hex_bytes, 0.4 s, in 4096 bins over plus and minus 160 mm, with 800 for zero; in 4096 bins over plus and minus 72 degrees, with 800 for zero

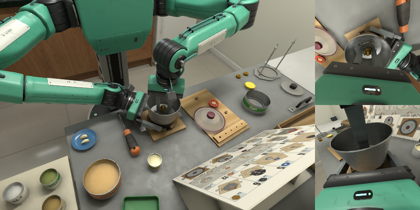R 46 512 414, 94 26 -22, -23 1 -97, 110. L 48 462 414, 0 100 0, -99 0 11, 27. Base. Camera 550, 4 74 67, 100 -6 0

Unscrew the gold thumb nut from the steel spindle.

8008008008008008000107F68006E2800800800C16800800800
